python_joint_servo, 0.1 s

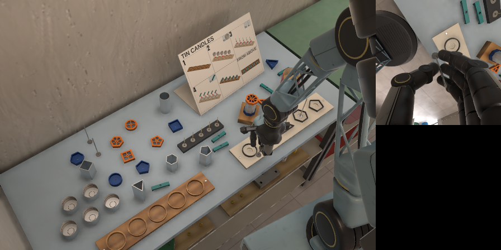R joints 11 19 4 144 -18 11 32, 469 -56 178, 12 -5 -99, 92 -37 13, 0, tips 0 -10 176, 30 8 177, 0 13 179, -30 8 177. Torso joints 621. Base. Camera -69 531 1349, 52 -27 -81, -46 -89 0
arm.servo_j([0.188, 0.326, 0.078, 2.514, -0.306, 0.188, 0.563])
arm.gripper.move(0.000)
arm.move_thumb(0.000, -0.010, 0.176)
arm.move_index(0.030, 0.008, 0.177)
arm.move_middle(0.000, 0.013, 0.179)
arm.move_ring(-0.030, 0.008, 0.177)
torso.move(0.621)
base.move(0.000, 0.000, 0.000)

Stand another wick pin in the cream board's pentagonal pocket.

arm.servo_j([0.335, 0.320, 0.098, 2.472, -0.178, 0.228, 0.256])
arm.move_thumb(0.000, -0.007, 0.175)
arm.move_index(0.030, 0.007, 0.177)
arm.move_middle(0.000, 0.008, 0.177)
